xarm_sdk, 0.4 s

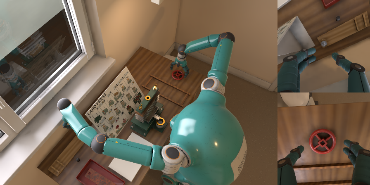R 375 -503 53, -1 1 -100, -100 0 1, 106, tips 0 -62 146, 12 61 147, -12 61 147. L 668 287 191, -1 0 -100, 50 87 0, 42, tips 0 30 146, 12 -29 147, -12 -29 147. Base. Camera -7 602 1511, 31 -45 -84, -84 -55 -1
right.set_servo_cartesian([375.3, -503.3, 53.2, 179.3, 0.4, -89.8])
right.set_gripper_position(713)
right.move_thumb(0.0, -62.3, 145.7)
right.move_index(11.5, 60.6, 146.7)
right.move_middle(-11.5, 60.5, 146.8)
left.set_servo_cartesian([667.8, 287.3, 191.3, -179.8, -0.5, 150.1])
left.set_gripper_position(283)
left.move_thumb(0.0, 30.2, 145.7)
left.move_index(11.5, -29.1, 146.8)
left.move_middle(-11.5, -28.7, 146.7)
base.move(0.0, 0.0, 0.0)

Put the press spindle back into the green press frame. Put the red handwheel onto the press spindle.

right.set_servo_cartesian([376.2, -503.0, 51.4, 179.5, 0.2, -89.9])
right.move_thumb(0.0, -62.5, 145.6)
right.move_index(11.5, 60.9, 146.7)
right.move_middle(-11.5, 60.1, 146.8)
left.set_servo_cartesian([667.7, 287.4, 118.2, -179.9, -0.3, 150.0])
left.set_gripper_position(285)
left.move_thumb(0.0, 30.3, 145.7)
left.move_index(11.5, -29.4, 146.7)
left.move_middle(-11.5, -28.9, 146.7)
base.move(0.2, 0.0, 0.0)
